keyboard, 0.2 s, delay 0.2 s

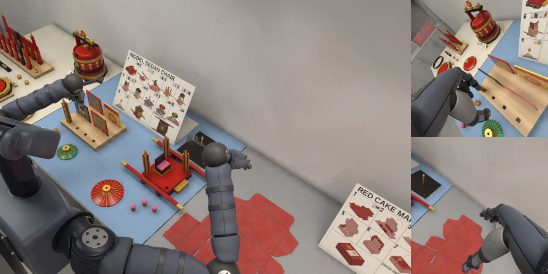R 128 981 758, 0 100 0, 64 0 77, 96, tips 15 -12 123, 21 106 124, 4 106 125, -13 107 122, -28 104 102. L -475 1134 1227, 1 100 -1, 43 -1 -90, 27, tips 15 -17 124, 15 -76 125, 6 -44 74, -10 -40 66, -21 -39 60. Camera 1353, 4 73 68, 100 -6 0

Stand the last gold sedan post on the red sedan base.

L> a35 f2 w25 q7
